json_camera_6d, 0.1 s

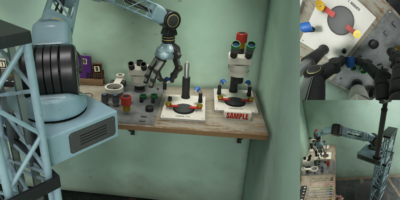R 83 -99 1571, 0 91 41, -91 17 -37, 18, tips 0 -22 175, 30 97 175, 0 20 177, -30 97 175. Base. Camera 717, -1 -90 -43
{"arm": {"position": [0.083, -0.099, 1.571], "rotation": [0.410, 0.373, -0.832, -0.912, 0.170, -0.373], "gripper": 0.018, "thumb": [0.000, -0.022, 0.175], "index": [0.030, 0.097, 0.175], "middle": [0.000, 0.020, 0.177], "ring": [-0.030, 0.097, 0.175]}, "base": [0.000, 0.000, 0.000]}

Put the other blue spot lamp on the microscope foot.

{"arm": {"position": [0.109, -0.091, 1.574], "rotation": [0.511, 0.350, -0.785, -0.860, 0.212, -0.465], "gripper": 0.003, "thumb": [0.000, -0.011, 0.171], "index": [0.030, 0.095, 0.176], "middle": [0.000, 0.003, 0.171], "ring": [-0.030, 0.094, 0.177]}, "base": [0.000, 0.000, 0.000]}
